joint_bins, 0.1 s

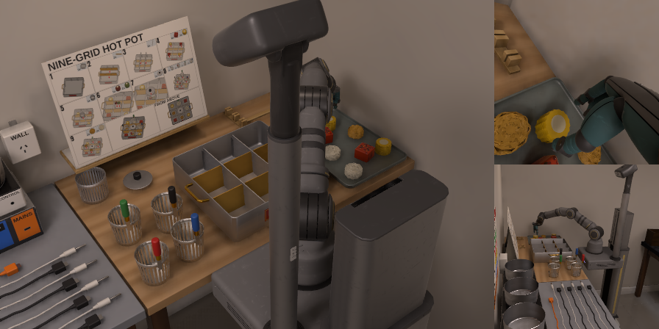R joints 42 55 -1 58 -30 40 52, 496 -455 72, 0 0 -100, 26 -97 0, 40, tips 12 4 104, 13 75 107, 5 37 62. Torso joints 520. Base. Camera -649 624 1109, 65 -44 -62, -58 -81 -3

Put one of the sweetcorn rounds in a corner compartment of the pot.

127 131 127 129 128 125 130 123 128 130 128 128 130 128 128 128 128 128 128 128 128
